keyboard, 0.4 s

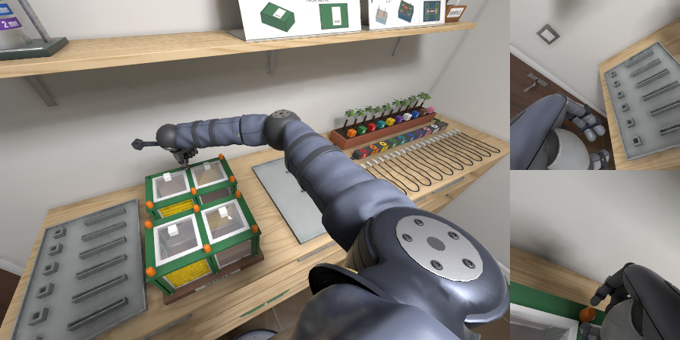R -268 488 547, 0 100 3, -16 -3 99, 13, tips 15 27 124, 15 67 125, 7 43 71, -10 40 63, -21 39 57. L -519 342 -23, 0 100 0, 62 0 -78, 18, tips 15 -30 124, 24 -63 125, 6 -64 126, -10 -40 66, -22 -39 59. Base. Head -38 44. Camera 693, 0 69 72, 100 0 0

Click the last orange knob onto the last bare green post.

R> d18 r46 w2 z3 thumb 0 -1 0 index 0 2 0 middle -1 -1 1 ring 0 0 3
